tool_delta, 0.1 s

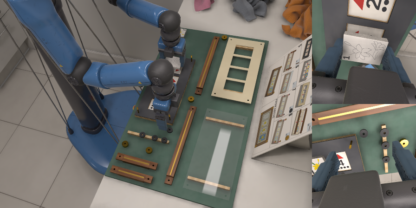R -69 954 621, 0 100 0, -33 0 -94, 94. L -46 1005 907, -2 100 9, -95 -4 32, 69. Base. Camera 1074, -9 82 57, 99 11 0

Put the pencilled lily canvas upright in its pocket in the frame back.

R500500500 L504500513499501500490 B500500500
